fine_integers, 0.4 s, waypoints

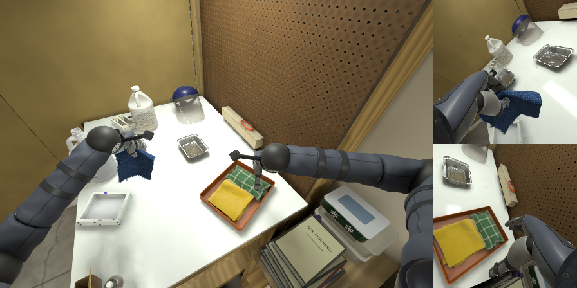R 489 -261 1104, -1 1 -100, 92 -38 -1, 96, tips 15 -11 123, 21 105 124, 4 105 126, -13 105 122, -27 102 104. L 653 164 1153, 13 1 -99, -99 -4 -13, 0, tips 14 -46 121, 21 -60 125, 4 -58 125, -12 -54 121, -27 -56 110. Base. Head -14 42. Camera 131 -20 1619, 72 -18 -67, -24 -97 0
48927,-26114,110444,-26000,-17375,58,9600,1507,-1123,12324,2124,10451,12447,425,10493,12558,-1265,10514,12162,-2737,10159,10376,65250,16350,115285,-21964,21022,-1406,0,1357,-4557,12145,2103,-5958,12533,386,-5849,12473,-1247,-5417,12112,-2738,-5645,10957,0,0,0,-2429,7318

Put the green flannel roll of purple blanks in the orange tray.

41053,-23046,112298,-23888,-20341,-13,9600,1512,-1125,12323,2121,10446,12449,426,10512,12555,-1254,10487,12162,-2754,10260,10332,65255,16356,115293,-21965,21014,-1408,0,1753,-5789,11588,2036,-4864,12133,417,-5412,12278,-1248,-5408,12112,-2738,-5640,10957,-1,0,0,-2457,7333
